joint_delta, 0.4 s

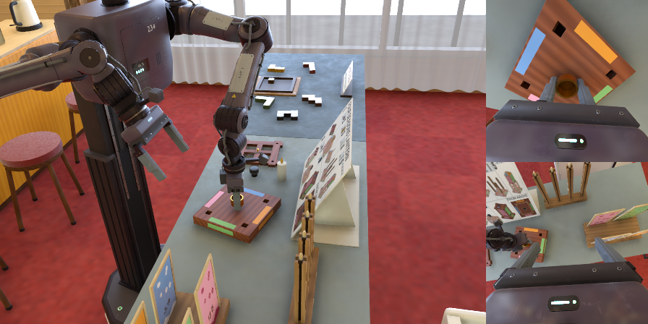R joints 13 94 4 141 -72 -5 -49, 420 -276 1154, 52 13 -84, 20 -98 -2, 110. L joints 86 2 -123 84 -56 -2 24, 417 -16 853, 0 0 -100, 52 -85 0, 39. Torso joints 828. Base. Camera 1028 -928 1694, -45 71 -54, 86 50 -6

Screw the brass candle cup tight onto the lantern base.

R499501501500501501501500 L556457419515575552064495 B500500500
